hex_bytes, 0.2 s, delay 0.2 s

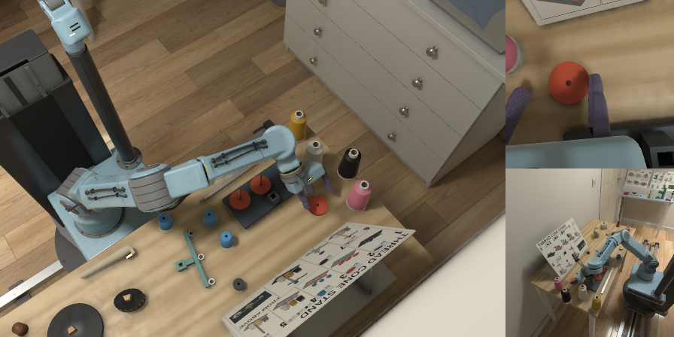R 137 1181 514, 41 74 -54, -79 0 -61, 72. Base. Camera 1228, -1 88 47, 100 1 0

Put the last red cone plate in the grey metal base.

7B87E1869800800800014800800800
